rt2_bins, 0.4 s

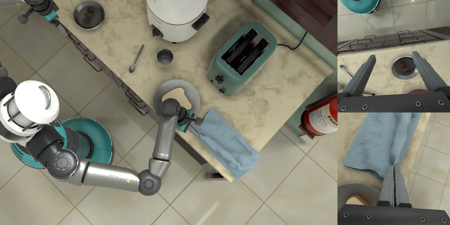R 459 -400 852, 17 -51 -84, -95 -32 1, 2. L 334 266 988, 0 0 -100, 0 100 0, 80. Camera 239 -454 2188, 14 14 -98, 72 -69 1

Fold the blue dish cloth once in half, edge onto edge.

0 125 144 117 134 130 111 255 128 128 128 128 128 128 0
